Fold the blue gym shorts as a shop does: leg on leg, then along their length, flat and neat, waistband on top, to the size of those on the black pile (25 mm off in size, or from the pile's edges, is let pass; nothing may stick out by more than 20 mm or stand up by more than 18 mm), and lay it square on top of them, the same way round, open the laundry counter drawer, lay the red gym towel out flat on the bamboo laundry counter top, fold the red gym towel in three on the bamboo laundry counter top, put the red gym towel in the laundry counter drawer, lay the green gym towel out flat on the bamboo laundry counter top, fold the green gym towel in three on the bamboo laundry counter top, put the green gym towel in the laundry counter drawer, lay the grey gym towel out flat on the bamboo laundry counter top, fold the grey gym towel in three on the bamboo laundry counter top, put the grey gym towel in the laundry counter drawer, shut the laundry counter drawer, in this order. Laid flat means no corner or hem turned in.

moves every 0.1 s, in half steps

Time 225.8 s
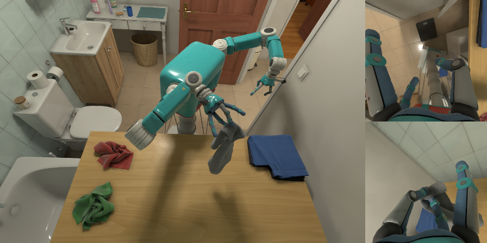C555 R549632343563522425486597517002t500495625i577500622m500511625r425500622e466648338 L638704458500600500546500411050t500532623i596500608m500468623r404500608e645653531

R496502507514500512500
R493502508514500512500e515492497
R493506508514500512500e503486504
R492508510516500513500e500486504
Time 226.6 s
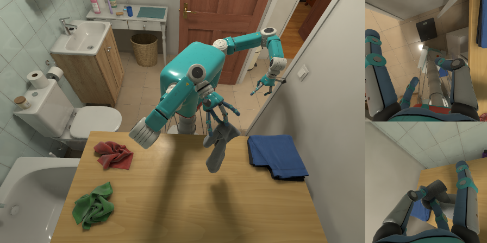C555 R546637347555552435466585540002t500496625i577500622m500511625r425500622e470644338 L638704458500600500546500411050t500532623i596500608m500468623r404500608e645653531

R488524518519500515500e498492504
R483530523519500515500e490492506
R476538528519500515500e489496508
R475548529519500515500e485502506
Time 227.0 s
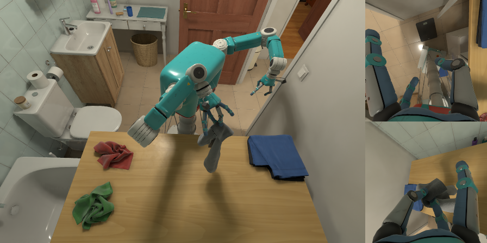C555 R542645352548567443457574551002t500496624i577500622m500512626r425500622e468642339 L638704458500600500546500411050t500532623i596500608m500468623r404500608e645653531

R479552525516500516500e481504506
R489554517514500512500
R496554507511500508500
R497554501508500507500
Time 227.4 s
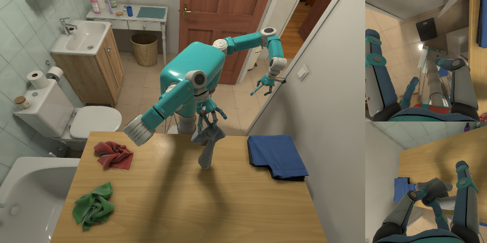C555 R539658356541577451450564558002t500496624i577500622m500512626r425500622e464644340 L638704458500600500546500411050t500532623i596500608m500468623r404500608e645653531

R499552497504500505500
R507544488e484510505
R515536476e490512501
R522530464e493510501
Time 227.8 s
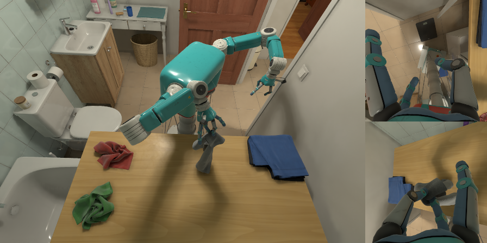C555 R541668353540579453449562560002t500496624i577500622m500512626r425500622e460645342 L638704458500600500546500411050t500532623i596500608m500468623r404500608e645653531

R527526455
R526526457500500500500
R524528461
R522528464500502500500
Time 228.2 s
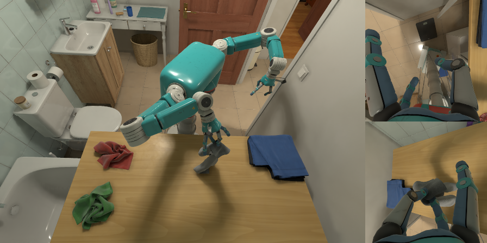C555 R547675343540579453449562560002t500496624i577500622m500512626r425500622e460647341 L638704458500600500546500411050t500532623i596500608m500468623r404500608e645653531

R518528467
R517524468
R516522470500502500500
R514522474
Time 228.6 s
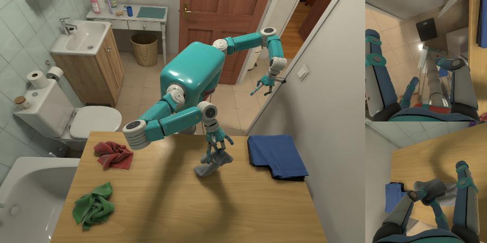C555 R551681336539579453450561561002t500496624i577500622m500512626r425500622e462650339 L638704458500600500546500411050t500532623i596500608m500468623r404500608e645653531

R514522474498502499500
R513520477498502499500
R511516481
R507508488500502500500
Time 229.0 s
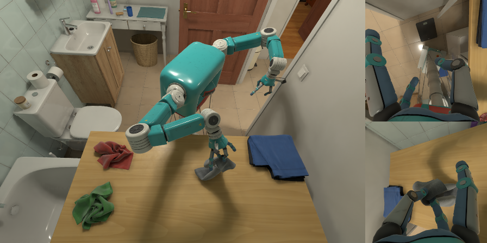C555 R554686331538579452451562561002t500496624i577500622m500512626r425500622e464653337 L638704458500600500546500411050t500532623i596500608m500468623r404500608e645653531

hold
hold
hold
hold
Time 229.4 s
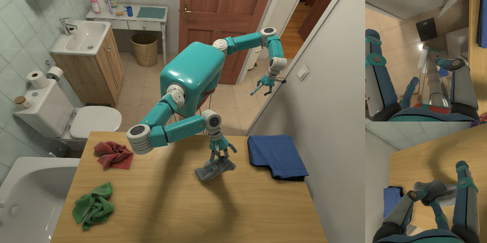C555 R554687330538579451451562562002t500496624i577500622m500512626r425500622e465654336 L638704458500600500546500411050t500532623i596500608m500468623r404500608e645653531

hold
hold
hold
hold
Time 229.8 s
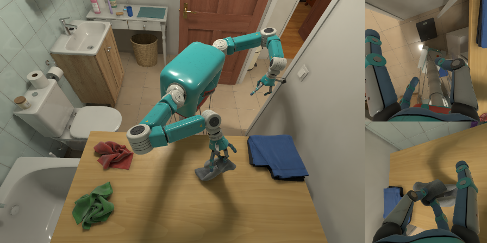C555 R554687330538579451451562562002t500496624i577500622m500512626r425500622e465654336 L638704458500600500546500411050t500532623i596500608m500468623r404500608e645653531

hold
hold
hold
hold
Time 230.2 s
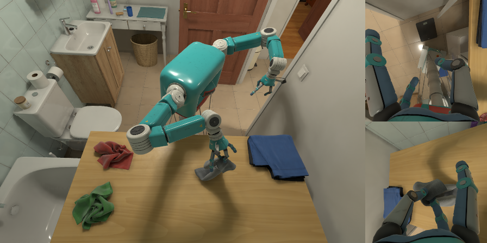C555 R554687330538579451451562562002t500496624i577500622m500512626r425500622e465654336 L638704458500600500546500411050t500532623i596500608m500468623r404500608e645653531

hold
hold
hold
hold
hold
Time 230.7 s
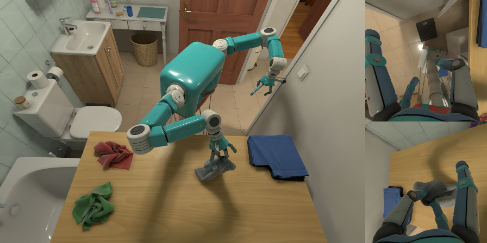C555 R554687330538579451451562562002t500496624i577500622m500512626r425500622e465654336 L638704458500600500546500411050t500532623i596500608m500468623r404500608e645653531

hold
hold
R502508492
R507518483
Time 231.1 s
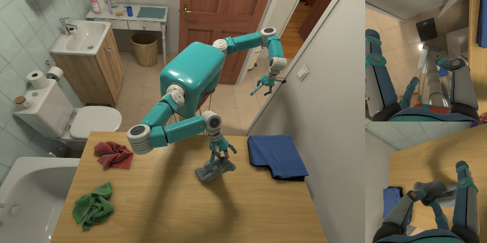C555 R555688329538579451451562562002t500496624i577500622m500512626r425500622e465654336 L638704458500600500546500411050t500532623i596500608m500468623r404500608e645653531

R509526480500502500500
R510528478
R511530476
R512530474501502498500
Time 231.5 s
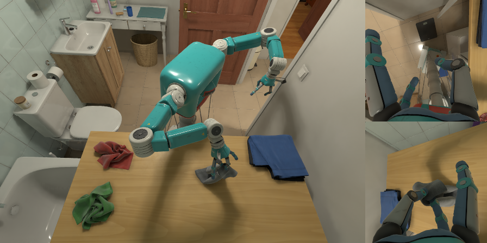C555 R558695323537579451452562562002t500496624i577500622m500512626r425500622e466657335 L638704458500600500546500411050t500532623i596500608m500468623r404500608e645653531

R511532472
R512536470
R512536470500502500500
R512538470
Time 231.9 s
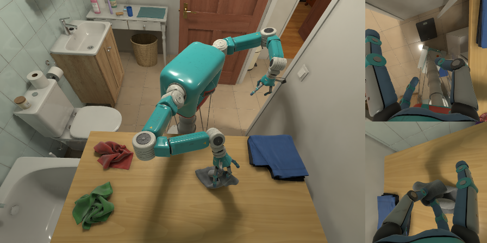C555 R561704317537579451453561563002t500496624i577500622m500512626r425500622e468662333 L638704458500600500546500411050t500532623i596500608m500468623r404500608e645653531

R513538468498502499500
R514538467498502499500
R514540467498502499500
R514540467498502499500
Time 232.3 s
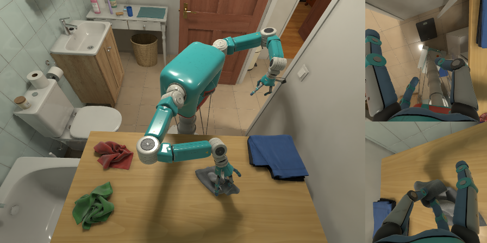C555 R564713309537578450454562563002t500496624i577500622m500512626r425500622e471668331 L638704458500600500546500411050t500532623i596500608m500468623r404500608e645653531

R512542466498502499500
R513540464
R512540466498502499500
R511540467496504498500
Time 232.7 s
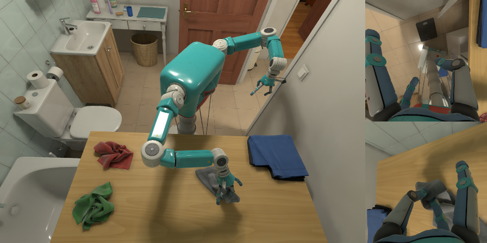C555 R567723301536578448455563563002t500496624i577500622m500512626r425500622e474674330 L638704458500600500546500411050t500532623i596500608m500468623r404500608e645653531

R511540467
R510540469
R510538474499502497500
R507538474
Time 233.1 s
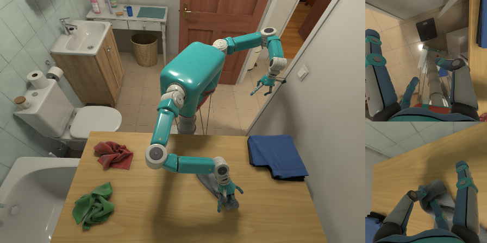C555 R570732295537577447457564564002t500496624i577500622m500512626r425500622e478680329 L638704458500600500546500411050t500532623i596500608m500468623r404500608e645653531

R506538476
R506536476
R504534480
R505532482
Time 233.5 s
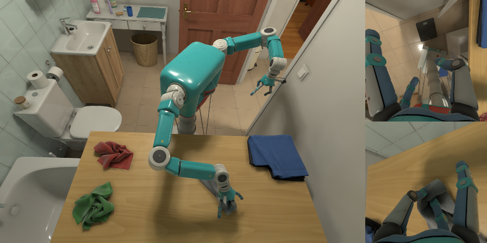C555 R571741290537577447457564563002t500496624i577500622m500512626r425500622e480686329 L638704458500600500546500411050t500532623i596500608m500468623r404500608e645653531

R504530484
R502526488
R499514493
hold
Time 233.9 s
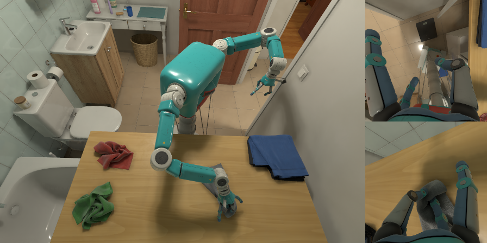C555 R572746287537577447457564563002t500496624i577500622m500512626r425500622e482689330 L638704458500600500546500411050t500532623i596500608m500468623r404500608e645653531

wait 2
Rt500521484i502500499m500467475r498500499
Rt500504494i509500495m500485488r490500495
Rt500482499i512500493m500509497r484500491
Rt500477499i516500489m500518498r485500491
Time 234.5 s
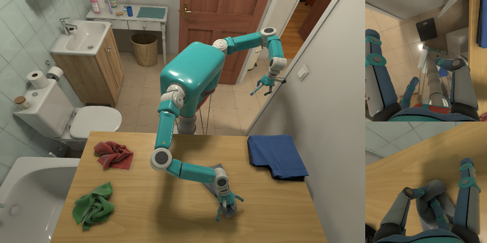C555 R572745287537576447457564563011t500488623i585500617m500512622r414500617e482689330 L638704458500600500546500411050t500532623i596500608m500468623r404500608e645653531

Rt500474499i513500490m500521499r489500492
Rt500486500m500515501r492500493
Rt500495500m500506500
hold
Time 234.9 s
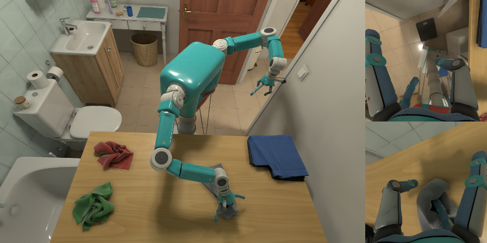C555 R572745287537576447457564563047t500470623i595500609m500529623r406500610e482689330 L638704458500600500546500411050t500532623i596500608m500468623r404500608e645653531

Rr499500499
R500496500t500501500
Rr500500501
R499496502
R499496502499500502500r499500500
R497496501
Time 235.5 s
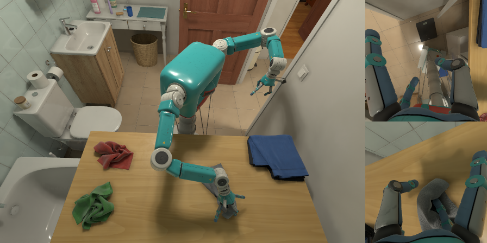C555 R572745287536577447457564563045t500471623i596500608m500529623r404500608e482689330 L638704458500600500546500411050t500532623i596500608m500468623r404500608e645653531

hold
R497496501
hold
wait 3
R498486504
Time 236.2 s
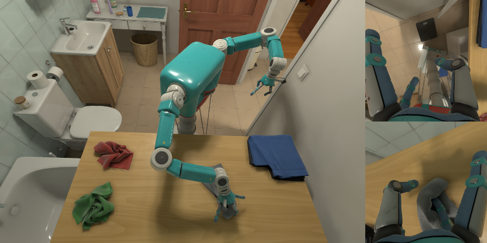C555 R572745287536577447457564563045t500471623i596500608m500529623r404500609e482689330 L638704458500600500546500411050t500532623i596500608m500468623r404500608e645653531

R497474505502498501500
R496466507
R494464506502500501500
R494462506504500502500
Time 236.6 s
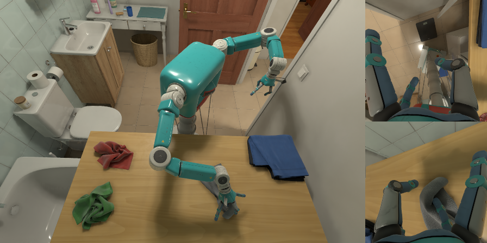C555 R571739288536577448456563564045t500471623i596500608m500529623r404500609e481685329 L638704458500600500546500411050t500532623i596500608m500468623r404500608e645653531

R496462507
R494466506502500501500
R494472506
hold
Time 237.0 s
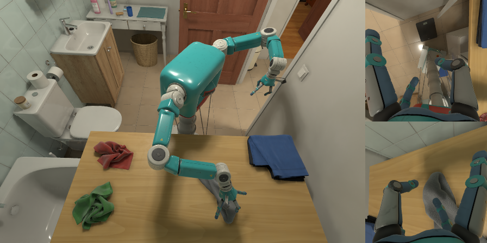C555 R570732290535579449455562564045t500471623i596500608m500529623r404500609e480681329 L638704458500600500546500411050t500532623i596500608m500468623r404500608e645653531

hold
R499498502
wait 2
E498501
E481504
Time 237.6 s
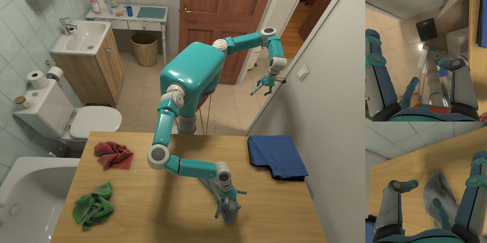C555 R570732290535579449455562565045t500471623i596500608m500529623r404500609e480681329 L638704458500600500546500411050t500532623i596500608m500468623r404500608e645653531

E452509
E421514
E402518
E402518
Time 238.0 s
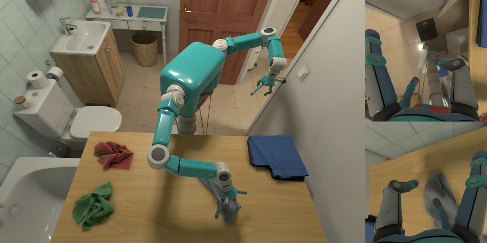C555 R570732290535579449455562565045t500471623i596500608m500529623r404500609e480681329 L638704458500600500546500411050t500532623i596500608m500468623r404500608e645653531

E423514
R498496500
hold
hold
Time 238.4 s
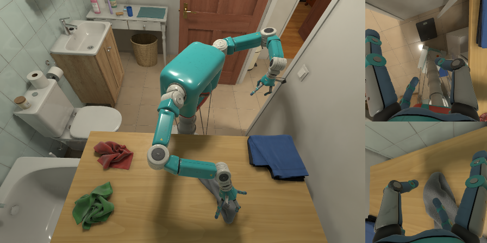C555 R570732290535579449455562565045t500471623i596500608m500529623r404500609e480681329 L638704458500600500546500411050t500532623i596500608m500468623r404500608e645653531

hold
hold
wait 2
Re502506500
Re500522502
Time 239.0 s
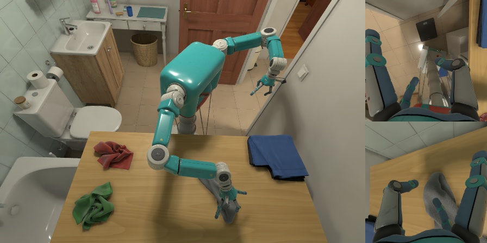C555 R570732290535579449455562565045t500471623i596500608m500529623r404500609e480681329 L638704458500600500546500411050t500532623i596500608m500468623r404500608e645653531

R500498502e500538504
Re500544506
Re500546508
Re502544508
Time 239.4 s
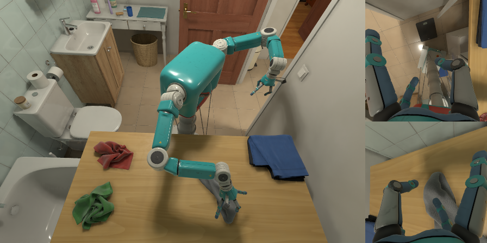C555 R570732290535579449455562565045t500471623i596500608m500529623r404500609e480690330 L638704458500600500546500411050t500532623i596500608m500468623r404500608e645653531

R498496500e506542508
R484486503504506500500e496522506
R466472508506512502500e480496503
R452462508508516502500e474476499
